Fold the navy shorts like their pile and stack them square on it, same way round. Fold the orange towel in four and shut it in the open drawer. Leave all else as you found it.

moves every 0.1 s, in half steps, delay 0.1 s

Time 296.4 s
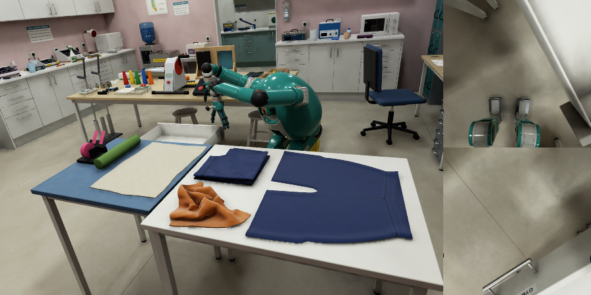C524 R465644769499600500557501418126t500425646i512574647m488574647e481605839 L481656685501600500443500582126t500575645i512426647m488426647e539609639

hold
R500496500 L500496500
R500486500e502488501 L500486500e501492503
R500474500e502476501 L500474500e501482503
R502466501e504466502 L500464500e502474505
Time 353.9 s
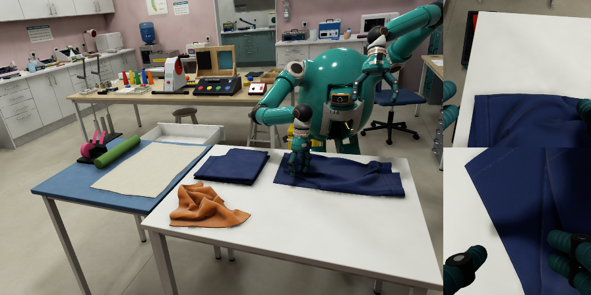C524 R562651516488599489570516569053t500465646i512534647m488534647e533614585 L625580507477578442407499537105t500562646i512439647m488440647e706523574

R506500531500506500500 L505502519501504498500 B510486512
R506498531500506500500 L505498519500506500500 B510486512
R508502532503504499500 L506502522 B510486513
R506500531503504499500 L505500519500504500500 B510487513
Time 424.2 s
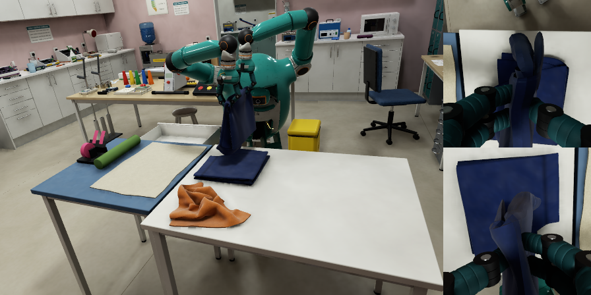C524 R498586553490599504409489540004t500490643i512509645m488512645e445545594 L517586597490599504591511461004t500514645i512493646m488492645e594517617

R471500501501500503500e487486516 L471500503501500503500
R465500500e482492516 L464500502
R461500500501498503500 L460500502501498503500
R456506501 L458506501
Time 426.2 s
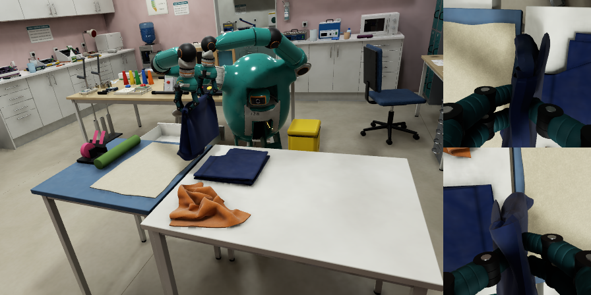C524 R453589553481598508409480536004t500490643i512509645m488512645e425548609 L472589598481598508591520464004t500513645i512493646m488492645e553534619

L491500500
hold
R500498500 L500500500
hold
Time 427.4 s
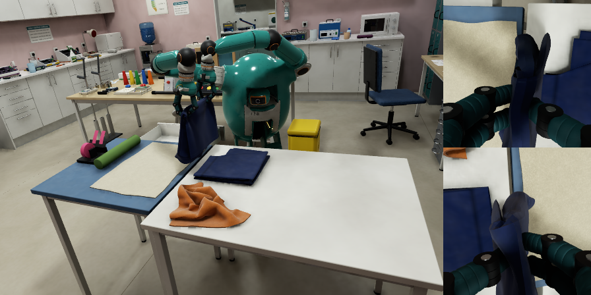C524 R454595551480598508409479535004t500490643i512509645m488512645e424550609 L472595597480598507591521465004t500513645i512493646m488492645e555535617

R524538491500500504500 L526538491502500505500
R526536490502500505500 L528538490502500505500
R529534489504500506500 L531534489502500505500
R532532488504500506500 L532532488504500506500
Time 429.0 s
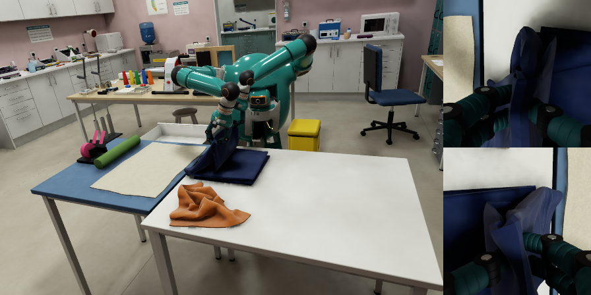C524 R483624540462591515415459533004t500490642i512509645m488513645e452560584 L502624585462591515585540467004t500513644i512493646m488492645e591543598

R534532486500500504500 L534532486
R532532486503500503500 L534532486501500503500
R532534486503500503500 L534532486501500503500
R534534486 L534532486503500503500
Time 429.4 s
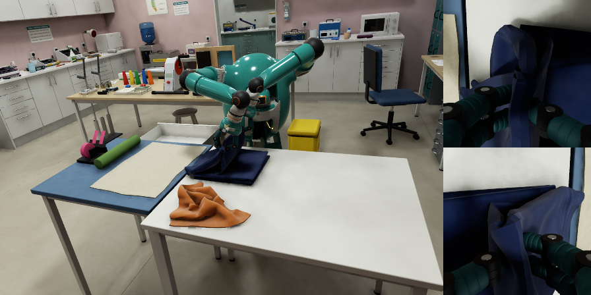C524 R490631537459590516416456532004t500490642i512509645m488513645e462565580 L509631583460590515584543468004t500513644i512493646m488492645e598548596

R533532488500500504500 L534532486502500505500
R533532488 L534532486
R534532486501500503500 L534532486501500503500
R532532486501498503500 L534532486
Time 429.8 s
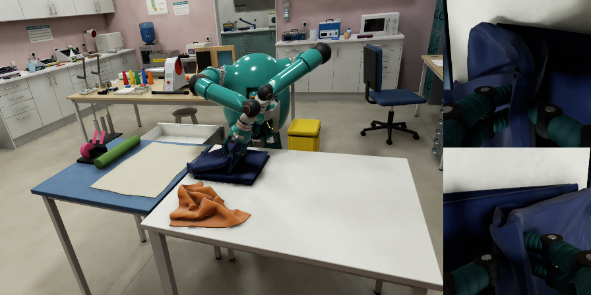C524 R498639534457589517417454532004t500490642i512509645m488513645e472571577 L517638580457589517583546468004t500513644i512493646m488492645e605553594

R534532486501498503500 L534532486501500503500
R534532486501500503500 L534532486500500504500
R534532486501500503500 L534532486500500504500
R532530486500500504500 L532530486501500503500
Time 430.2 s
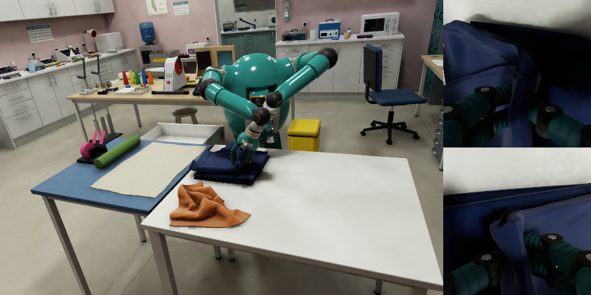C524 R505646532455588518418452531004t500490642i512509645m488513645e483577576 L524646577455588517582548468004t500513644i512493646m488492645e612559593

R527528488 L530528487501500503500
R523524492 L524522491
R518516495499500502500 L516516494
R509508495 L510508498
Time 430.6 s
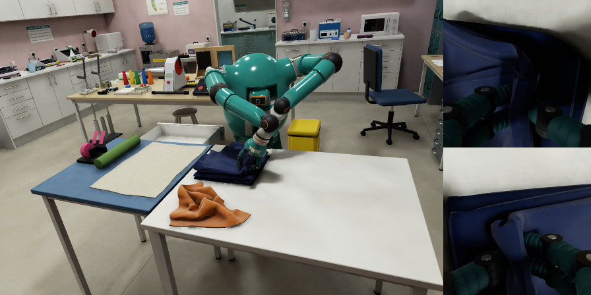C524 R510651530453587518419450532004t500490642i512509645m488513645e492582576 L529651575454587518581550468004t500513644i512493646m488492645e616564593

hold
hold
R500500500 L500500500502500501500
hold
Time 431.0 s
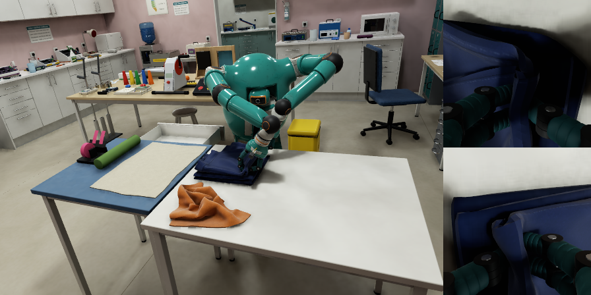C524 R510651529453587517419450532004t500490642i512509645m488513645e493583577 L529651575453587518581550469004t500513644i512493646m488492645e616564593

L501500498500500500500
hold
hold
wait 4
R500500500499500497500 L500500500499500497500t500471483i500522488m500522489
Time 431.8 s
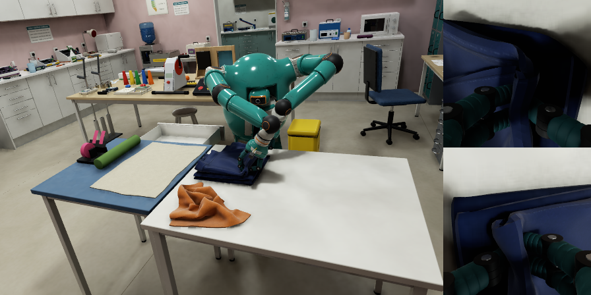C524 R510651529453587517419450532004t500490642i512509645m488513645e493582577 L530651575453587518581550469004t500513644i512493646m488492645e616564593

R501500498499500493500t500524486i500478489m500479490 L500500500498500495500t500472485i500521489m500521490
R501498498498500490500t500521489i500481491m500482492 L500498500495500491500t500478489i500515492m500515493
R503498499496500489500t500519490i500482492m500483493 L502498501496500489500t500493497i500502498m500502498
R504498500497500488500t500514493i500488494m500488495 L503498499495500487500t500503501i500493501m500493501
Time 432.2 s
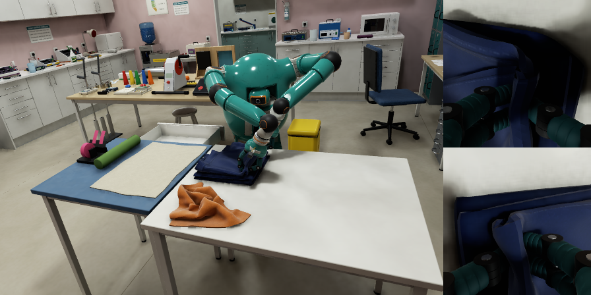C524 R511651529459590516416456532004t500490643i512510646m488513645e488581576 L530651575459590516584544467005t500513644i512492646m488492646e613561593

R505498498496500485500t500501500i500500499m500498499 L505500498495500487500t500504501i500491501m500492501
R506498496496500485500t500491503i500509501m500506501 L505496498495500487500t500509501i500488501m500488501
R506498496495500487500t500490502i500509501 L505498498494500484500t500506500i500492500m500493500
R508496497495502487500t500486502i500513501m500510501 L506496496494500484500t500509500i500492500m500492500
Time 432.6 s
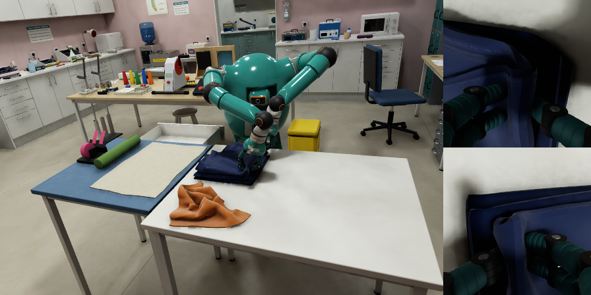C524 R512651529468594512412466533017t500483645i512516646m488517646e482579576 L531651574469594512588534466023t500520646i512481647m488481647e607555594

R508496497496502485500t500491501i500508500m500506501 L509496495495500487500t500503500i500497500m500497500
R511496496495500487500t500491500i500509500m500508500 L511496496495500487500t500506500i500494500m500494500
R516494494495500487500t500497500i500503500m500504500 L513496495495500487500t500503500i500496500
R521492492495500487500t500495500i500506500m500507500 L520492494495500487500t500507500i500493500m500493500
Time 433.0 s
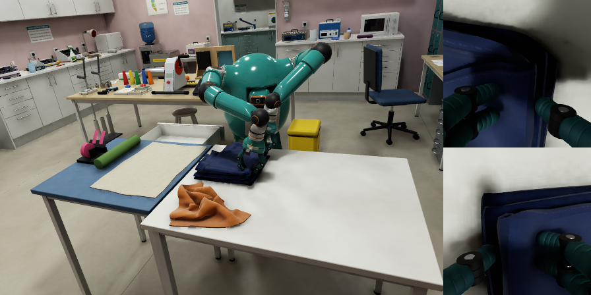C524 R515650528478597509409476535036t500472646i512526647m488525647e478578576 L534650573478597508591523465034t500526646i512475647m488475646e603551595

R524490489495500487500t500497500i500503500m500504500 L526488490494500489500t500503500i500496500m500496500
R524484491496500489500t500493500i500507500m500507500 L524486491496500489500t500507500i500493500m500493500
R516480494495500491500t500497500i500503500m500503500 L516482494498500490500t500503500i500496500m500496500
R504474495492500494500t500493500i500507500m500507500 L507474499497500492500t500508500i500492500m500492500
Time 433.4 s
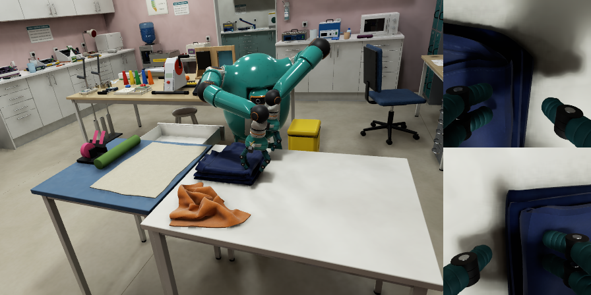C524 R520647526486599506408485535047t500467646i512532647m488531647e477577576 L539647571486599505592514464047t500532646i512469647m488469647e602546596

R494466498491500496500t500497500i500503500m500504500 L499466506497500492500t500503500i500497500m500496500
R492454499490500498500t500492500i500508500m500508500 L495458511498500495500t500508500i500492500m500492500
R487448499490498498500t500497500i500503500m500503500e471460507 L494452515498500495500t500503500i500497500m500497500
R482444497490498498500t500491500i500508500m500508500 L494448515498500495500t500509500i500491500m500492500
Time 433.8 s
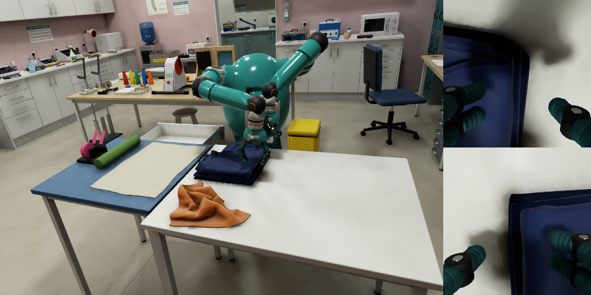C524 R518637525489599498407490536059t500461646i512538647m488538647e471570577 L538638573491600503593509464060t500539646i512462647m488462647e600539600

R480438496490500498500t500497500i500503500m500504500 L493446517498500495500t500503500i500496500m500497500
R480436496490500498500t500491500i500509500m500509500 L491446516498500495500t500509500i500491500m500491500
R478438499489500500500t500497500i500504500m500504500 L491448516500502496500t500503500i500497500m500496500
R476440500488500502500t500492500i500508500m500508500 L489452515500502496500t500508500i500492500m500492500
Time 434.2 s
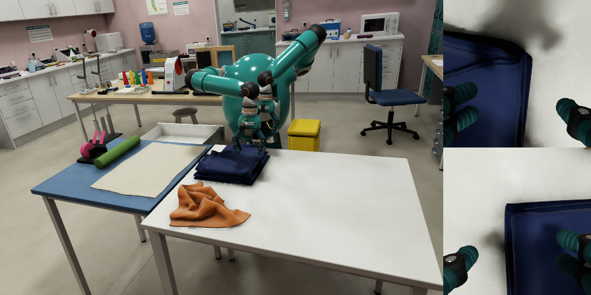C524 R514624524490599490407495536073t500454646i512545647m488545647e464562580 L537626576495600502593505463074t500546646i512455647m488456647e599532604

R476442500488498503500t500496500i500504500m500504500 L487454514499502497500t500504500i500496500m500496500
R472442503488498503500t500493500i500507500m500507500 L485456515t500507500i500493500m500493500
R468440504486500503500t500496500i500504500m500504500 L484456517501502498500t500503500i500497500m500496500
R463440506486500503500t500494500i500507500m500507500 L481456518499504497500t500506500i500494500m500493500
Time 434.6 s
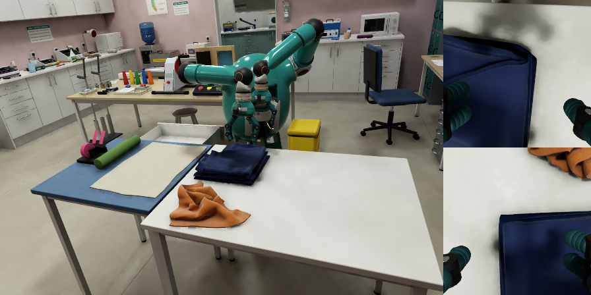C524 R508610524489597479407497536086t500448646i512551647m488551647e456555584 L534616579496600501592504462086t500552646i512449647m488449647e598527608

R460438507487500505500t500497500i500503500m500503500 L478458516499504497500t500503500i500497500m500497500
R457436508487500505500t500494500i500506500m500506500 L475458518t500507500i500493500m500494500
R456436507486500503500t500497500i500503500m500503500 L475458518499502497500t500503500i500497500m500498500
R450434509486500503500t500494500i500506500m500506500 L472456519499504497500t500506500i500493500m500494500
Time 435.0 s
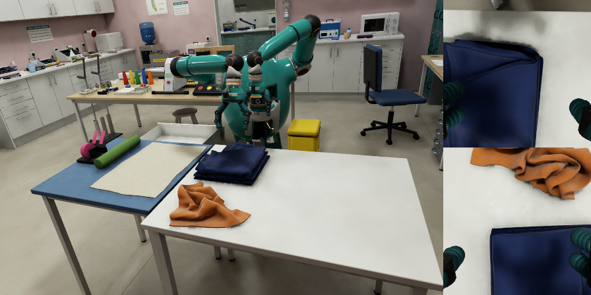C524 R498596525486594469407498536096t500443646i512556647m488556647e448549590 L528606583498600500592502460097t500558646i512444647m488444647e594523611

R448436510487500505500t500497499i500503499m500503499e463472536 L470458520t500502500i500497500m500497500
R448436510487500505500t500494499i500506499m500506499e464474537 L470462520501504498500t500506500i500494500m500493500
R452442510488500503500t500497500i500503500m500503500e464480537 L473466517t500503499i500497499m500497499
R461456509492500503500t500495500i500505500m500505500 L479474513499502497500t500505499i500496499m500495499
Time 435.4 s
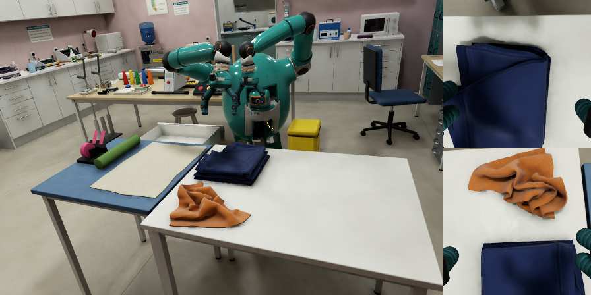C524 R487583527484590460407500536107t500437645i512561647m488561646e439544598 L522598587500600500591501457107t500562646i512439647m488439647e590520614

R472464505493500501500 L483478510m500497500
R486482503t500498500 L491490505t500502500i500498500
hold
R500500500
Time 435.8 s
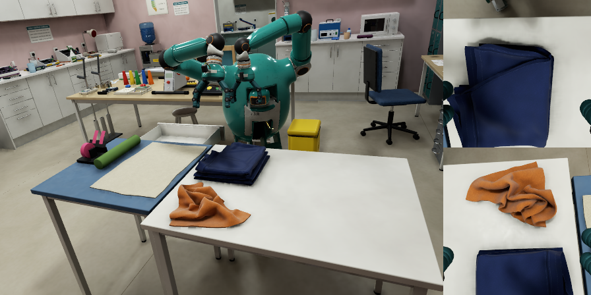C524 R483577528484589457407500536112t500434645i512564647m488564647e437543601 L520595589500600499590499457112t500565645i512436647m488436647e588519615

L500500500
R499502497
R495508487499500502500
R490516472497500503500t500499500i500501500m500501500
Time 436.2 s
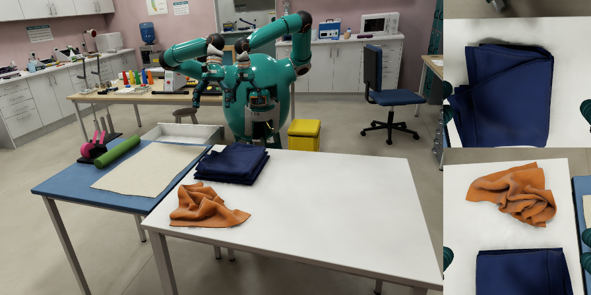C524 R482578527483588457407500536113t500434646i512564647m488564647e437543600 L520595589500600499590499457112t500565645i512436647m488436647e588519615

R486526457495500502500
R483532445493500501500t500499500i500502500m500501500
R479536437492500503500i500501500m500501500
R477538433492500503500t500499500i500501500m500501500
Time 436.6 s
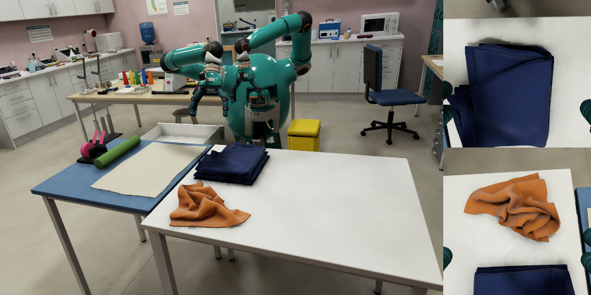C524 R479585515481586453407500536115t500433645i512566647m488565647e439547597 L520595589500600499590499457112t500565645i512436647m488436647e588519615

R477540431492500503500m500501500
R477540431490500502500t500499500i500501500m500501500
R478538434490500502500m500501500
R480534441492500503500t500499500i500501500m500501500
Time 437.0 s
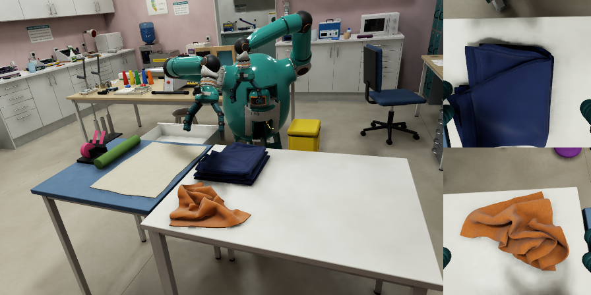C524 R474593500480583448407500536118t500432645i512567647m488567647e443553591 L520595589500600499590499457112t500565645i512436647m488436647e588519615

R485526454495500502500
R488518467495500502500
R495510482
hold
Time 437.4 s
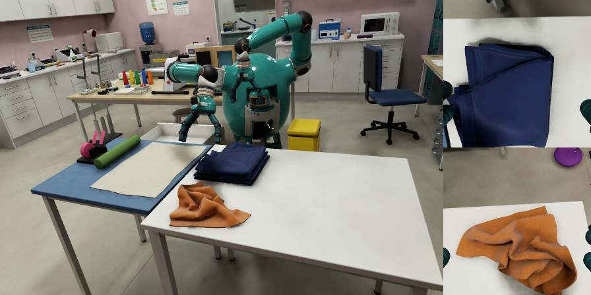C524 R471598492478581446407499536119t500431645i512567647m488567646e446556589 L520595589500600500590499457112t500565645i512436647m488436647e588519615

R500500500
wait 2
R497500503 B501500501
R494500508 B503500502
R493500512500502500500 B505500503
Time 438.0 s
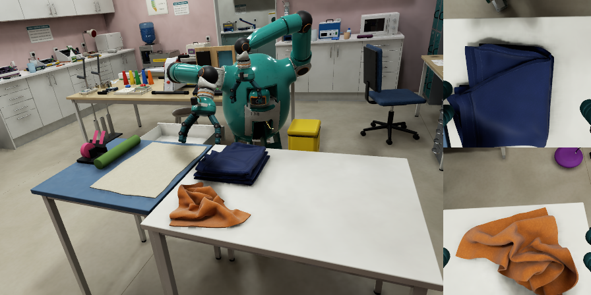C524 R471598492478581445407500536119t500431645i512567647m488567646e445556589 L520595588500600500590499457112t500565645i512436647m488436647e588519615

R489500515 B506499504
R488500519500502500500 B507499505
R484500521500502500500e479490517 B508499506
R483500523500504500500 B509499506
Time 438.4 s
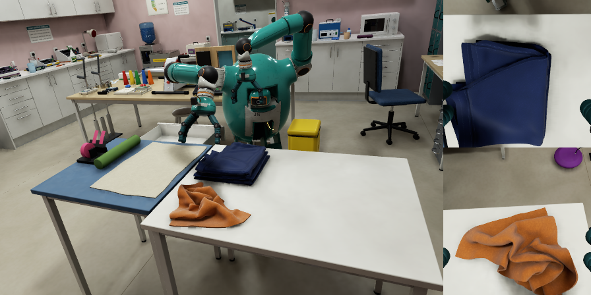C524 R471598493478581445407500536119t500431645i512567647m488567646e442555587 L521595585500600500591499458112t500565645i512436647m488436647e589519613

R484500526 B510499506
R482502527 B510499507
R483500525501502498500 B510499507
R483498525501504498500 B509498507
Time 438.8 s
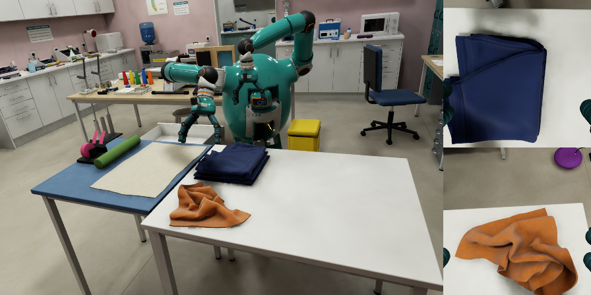C524 R471598492479581445407500536119t500431645i512567647m488567646e439554584 L523595580500600500592500460112t500565645i512436647m488436647e590519609

R483500523 B508499506
R487500520502502501500 B507499505
R490500518 B506499504
R493500512500502500500 B505499504
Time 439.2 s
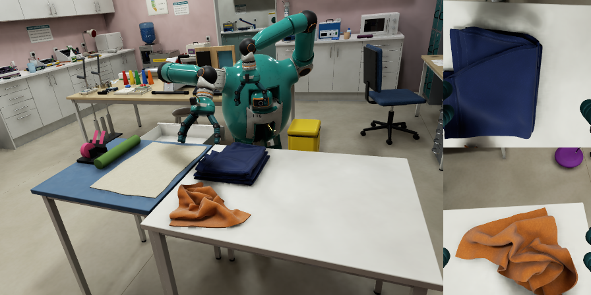C524 R471598492479581445407500536119t500431645i512567647m488567646e436553583 L525595577500600500592500462112t500565645i512436647m488436647e591519607

R494500508 B504500502
R498500506
hold
hold
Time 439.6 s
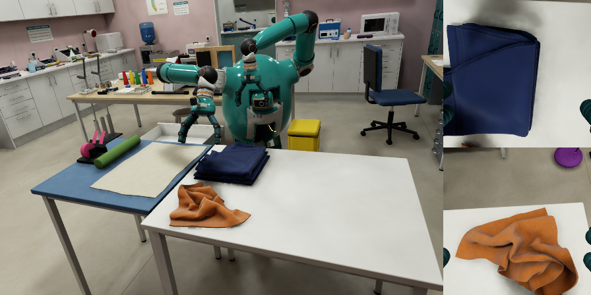C524 R471598492479581445407500536119t500431645i512567647m488567646e436553582 L525595575500600500593500462112t500565645i512436647m488436647e592519606

hold
hold
hold
hold
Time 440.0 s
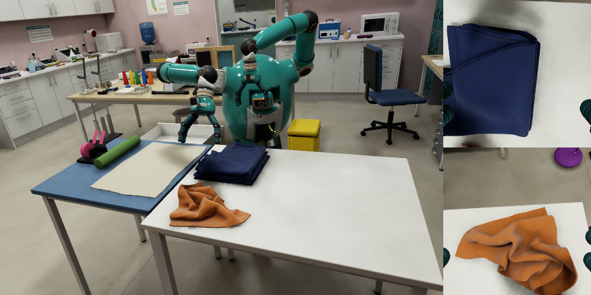C524 R471598492479581445407500536119t500431645i512567647m488567646e436553582 L525595575500600500593499462112t500565645i512436647m488436647e592519606

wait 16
R497500501
R494500504 B501501501
R491500507 B503503502
R485500509500502500500 B505505502
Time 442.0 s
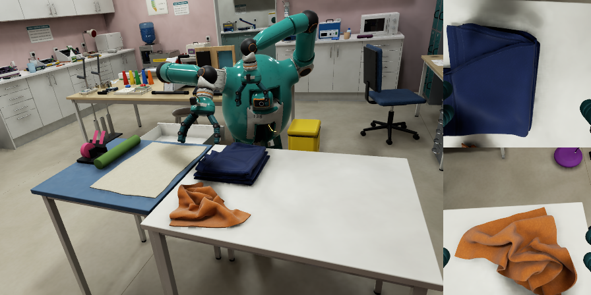C524 R471598493479581445407500536119t500431645i512567647m488567646e435553582 L526595575500600500593499463112t500565645i512436647m488436647e592519606

R480500511 B506506503
R474500515 B507507504
R468500519500502500500 B508508505
R464500522 B509510505
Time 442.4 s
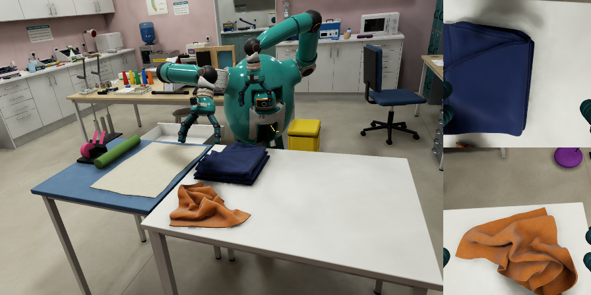C524 R471598493479581445407500536119t500431645i512567647m488567646e436553583 L530595573500600500593499463112t500565645i512436647m488436647e597519604

R464500522500502500500 B510510506
R464500523 B511511506
R462500523500502500500 B511511506
R462500523500504500500 B511511506
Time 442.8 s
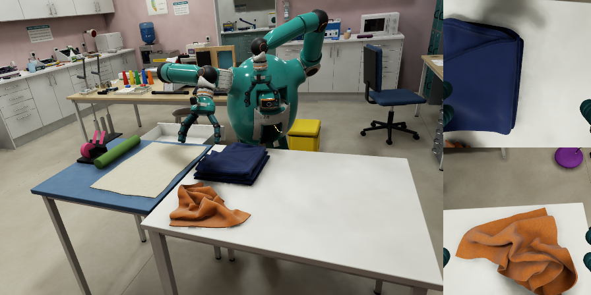C524 R471598493479581445407500536119t500431645i512567647m488567646e436554583 L537595569500600500594500465112t500565645i512436647m488436647e603519601

R464498523 B510510506
R464500522502502501500 B510510506
R467500521 B509509505
R471500518500502500500 B508508504
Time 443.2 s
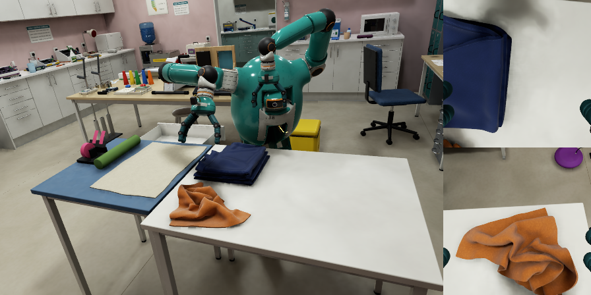C524 R471598492479581445407500536119t500431645i512567647m488567646e438554584 L544595565500600500594500467112t500565645i512436647m488436647e610519599

R474500515 B507507504
R479500513500502500500 B505505503
R487500510 B504504502
R491500505
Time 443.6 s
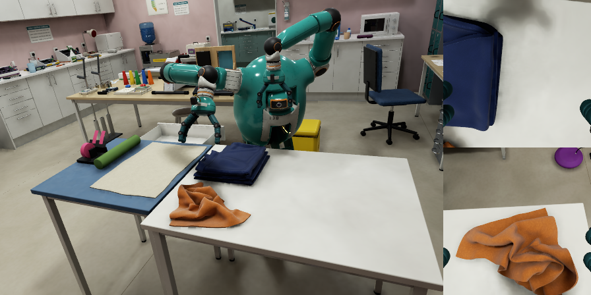C524 R471598492479581445407500536119t500431645i512567647m488567646e439554585 L549595563500600500595500468112t500565645i512436647m488436647e613519597

R495500502
R493500506 B502500501
R491500511500502500500 B504500502
R492502514 B506500503
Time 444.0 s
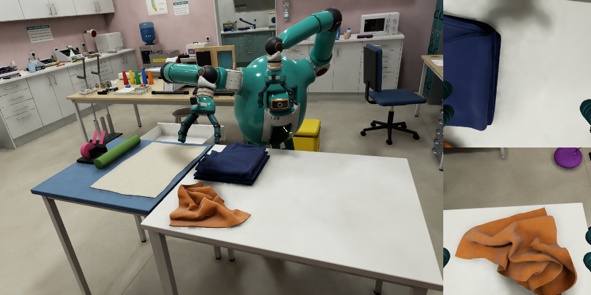C524 R470597493479581445407500536119t500431645i512567647m488567646e439555585 L549595563500600499595499468112t500565645i512436647m488436647e614519597

R492502518 B508499504
R487500525500502500500 B510499506
R483500530 B511499506
R481500533500504500500 B512499507
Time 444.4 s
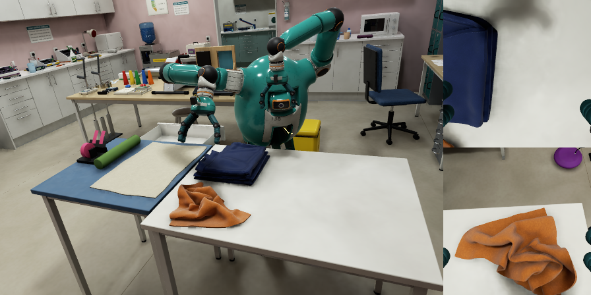C524 R471598493479581445407500536119t500431645i512567647m488567646e438555584 L551595558500600500595499470112t500565645i512436647m488436647e615519594

R480500537 B514499507
R479500539500504500500 B515499508
R479500539 B515498508
R478500541502502501500 B515498508
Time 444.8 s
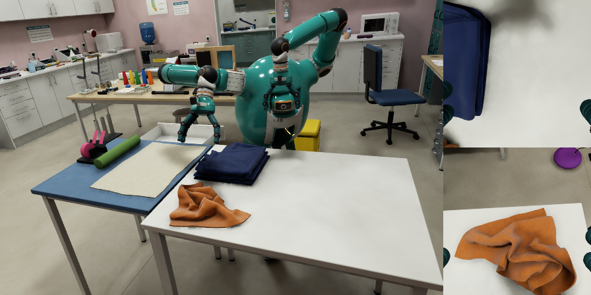C524 R471598493478581445407500537119t500431645i512567647m488567646e436555583 L555595552500600500596500472112t500565645i512436647m488436647e618519589

R477500542502504501500 B516499508
R479500539 B515499508
R480500535500504500500 B514499508
R481500533e488510534 B513499507
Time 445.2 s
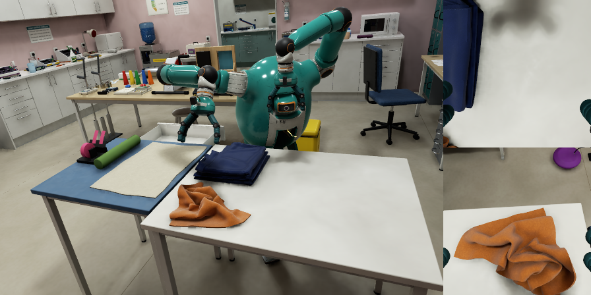C524 R471598493478581445407500536119t500431645i512567647m488567646e436556582 L558595545500600500597500474112t500565645i512436647m488436647e620519583

R482500531500502500500 B511499506
R486500527 B510499505
R489500521500502500500 B508499504
R491500516 B506499503
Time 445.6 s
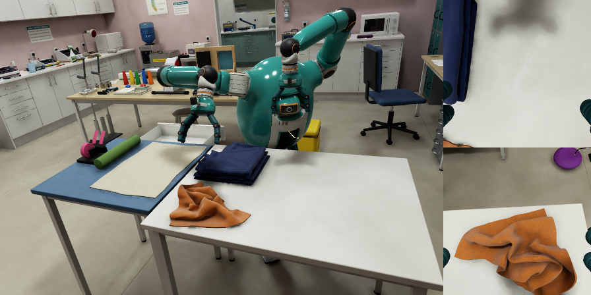C524 R471598493479581445407500536119t500431645i512567647m488567646e435558582 L561595541500600500597499476112t500565645i512436647m488436647e622519580

R493500510 B504499502
R497500507
hold
hold
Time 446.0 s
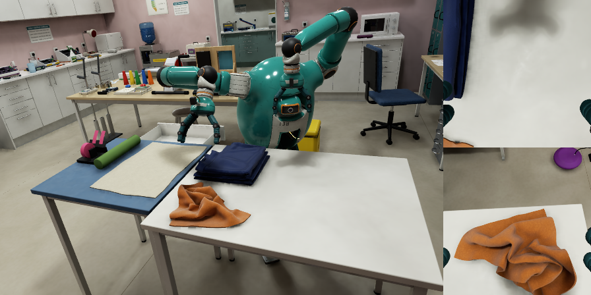C524 R471598492479581445407500536119t500431645i512567647m488567646e435558582 L561595539500600500597499476112t500565645i512436647m488436647e622519579

hold
hold
R490504493502506496500t500502500i500498500m500498500
R480508487503512493500t500506501i500496501m500496501
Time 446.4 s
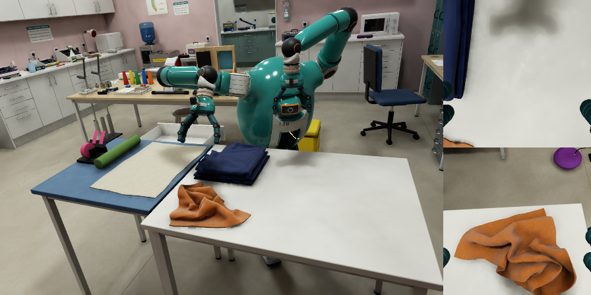C524 R470598493479581445407500537119t500431645i512567647m488567646e435558582 L561595539500600500597499476112t500565645i512436647m488436647e622519579

R472514479505518489500t500504500i500497500m500496500
R465518476506522485500t500508502i500494502m500494502
R458520471509526484500t500519502i500485502m500485502
R458522471510528482500t500504500i500496500m500496500
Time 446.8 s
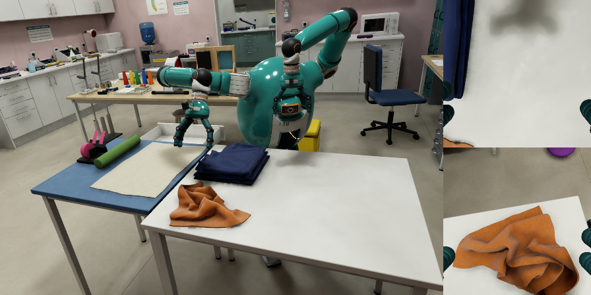C524 R463601488479585452414507550107t500438646i512562648m488562647e436557578 L561595539500600500597499476112t500565645i512436647m488436647e622519579

R460524472508528482500t500498499
R462526473507528483500t500497498i500501498m500501498
R464526473507528483500t500499499m500499499
R467526475508528482500t500506499i500494499m500494499
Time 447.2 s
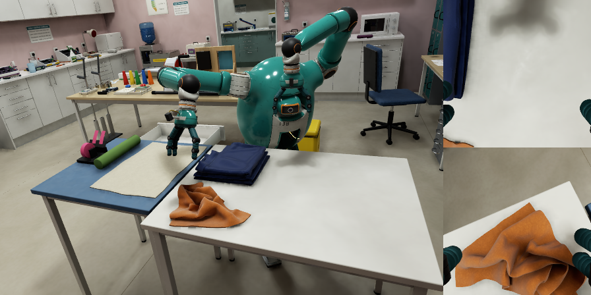C524 R455607482481591463428513568098t500442646i512557647m488557647e438557572 L561595539501600500597499476112t500565645i512436647m488436647e622519579

R468528478508528482500
R472528479507528483500t500508500i500492500m500492500
R476530481507528483500t500508500
R479532482507528483500t500508500i500494500m500494500
